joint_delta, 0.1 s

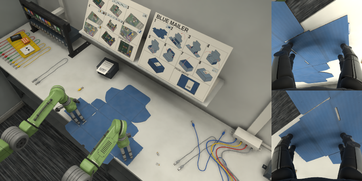R joints 2 3 72 22 36 -114 -18, 580 -226 866, 5 -4 -100, 59 81 0, 126, tips 19 -74 147, 18 74 147, -18 74 146, -18 -74 147. L joints -1 2 63 36 43 -106 -91, 619 152 871, 23 -17 -96, 59 81 0, 126, tips 18 74 147, 18 -74 147, -18 -74 147, -18 74 147. Torso joints 708. Base. Camera 154 -579 2168, 50 32 -81, 53 -85 0

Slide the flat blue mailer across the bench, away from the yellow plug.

R502486498512498509471491t499502502i500498501m500499500r500500500 L497462518520492502517491t501497500i500503501r500500500 T499 B500500500
